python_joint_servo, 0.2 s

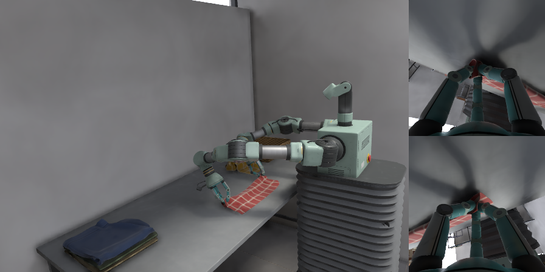R joints 95 0 -119 50 -84 117 -28, 494 -22 813, -53 -1 -85, -72 -51 46, 0, tips 0 -12 145, 1 3 146, -8 3 145. L joints 99 37 -125 60 -101 123 -56, 485 372 813, -53 -1 -85, 75 -48 -46, 1, tips 0 12 145, 3 -1 146, -10 -3 146. Torso joints 253. Base. Camera -368 1459 1492, 64 -73 -24, -76 -64 -8
right.servo_j([1.655, -0.004, -2.083, 0.868, -1.470, 2.041, -0.490])
right.gripper.move(0.000)
right.move_thumb(0.000, -0.012, 0.145)
right.move_index(0.001, 0.003, 0.146)
right.move_middle(-0.008, 0.003, 0.145)
left.servo_j([1.723, 0.654, -2.179, 1.042, -1.771, 2.149, -0.981])
left.gripper.move(0.001)
left.move_thumb(0.000, 0.012, 0.145)
left.move_index(0.003, -0.001, 0.146)
left.move_middle(-0.010, -0.003, 0.146)
torso.move(0.253)
base.move(0.000, 0.000, 0.000)

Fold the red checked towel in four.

right.servo_j([1.655, -0.007, -2.087, 0.857, -1.471, 2.048, -0.501])
right.move_thumb(0.000, -0.014, 0.141)
right.move_index(0.003, 0.002, 0.138)
right.move_middle(-0.006, 0.004, 0.138)
left.servo_j([1.719, 0.646, -2.181, 1.027, -1.770, 2.151, -0.990])
left.gripper.move(0.000)
left.move_thumb(0.000, 0.014, 0.141)
left.move_index(0.004, -0.002, 0.138)
left.move_middle(-0.006, -0.003, 0.138)
